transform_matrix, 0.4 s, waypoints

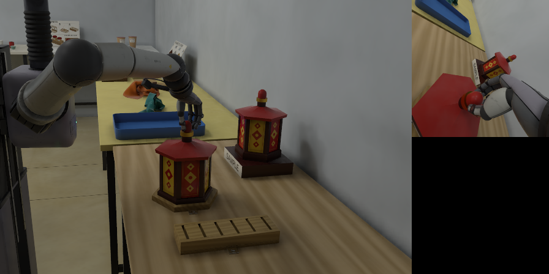R 449 -62 226, -1 -2 -100, 63 78 -2, 21, tips 12 21 104, 18 56 105, 4 54 105, -10 50 102. Base. Camera 343 -1185 564, 13 94 -31, 99 -13 4
matrix: -0.779 0.627 -0.005 0.449 0.627 0.779 -0.017 -0.062 -0.006 -0.017 -1.000 0.226; gripper: 0.021; thumb: 0.012 0.021 0.104; index: 0.018 0.056 0.105; middle: 0.004 0.054 0.105; ring: -0.010 0.050 0.102
base: 0.000 0.000 0.000

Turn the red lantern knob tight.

matrix: 0.075 0.997 0.001 0.449 0.997 -0.075 -0.002 -0.059 -0.002 0.001 -1.000 0.227; gripper: 0.008; thumb: 0.015 0.036 0.100; index: 0.017 0.046 0.102; middle: 0.004 0.050 0.104; ring: -0.010 0.051 0.102
